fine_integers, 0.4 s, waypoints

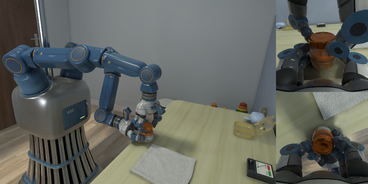R 660 -72 70, 0 0 -100, -50 -87 0, 39, tips 0 -31 115, 12 32 116, -19 29 116. L 649 -72 29, 100 0 -10, 0 -100 -1, 51, tips 0 39 116, 15 -33 116, -16 -35 116. Camera 942 -720 453, -43 84 -32, 88 47 3
66048,-7248,7042,-30360,8044,18,3886,0,-3093,11471,1172,3192,11626,-1908,2914,11627,64860,-7181,2894,-23237,57,-21087,5062,0,3922,11582,1513,-3330,11612,-1551,-3470,11597

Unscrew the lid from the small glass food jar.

66444,-7390,6196,-30894,5778,70,2352,-100,-1017,10497,1390,1209,10830,-593,1336,10830,64813,-7144,2386,-23364,293,-21124,3595,0,1394,10519,1017,-1830,11118,-1673,-1844,11161
